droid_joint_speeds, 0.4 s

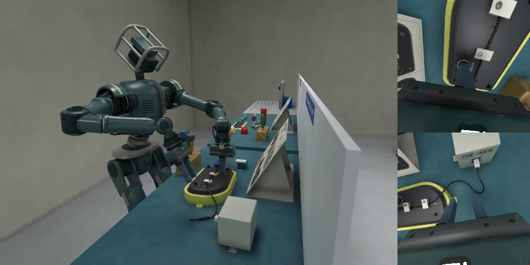R joints 84 61 -92 104 -110 61 34, 539 -282 154, 44 10 -89, 24 -97 1, 36. L joints 75 3 -85 60 -105 86 -20, 527 -15 77, -1 0 -100, -98 -22 1, 0. Torso joints 416. Base. Camera 1015 -925 524, -54 80 -25, 83 55 -4

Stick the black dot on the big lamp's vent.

[0.00, 0.00, 0.00, 0.00, 0.00, 0.00, 0.00, 0.68, 0.11, 0.44, 0.11, 0.67, 0.07, 0.14, 0.39, 0.64, 0.000, 0.000, 0.000, 0.000]
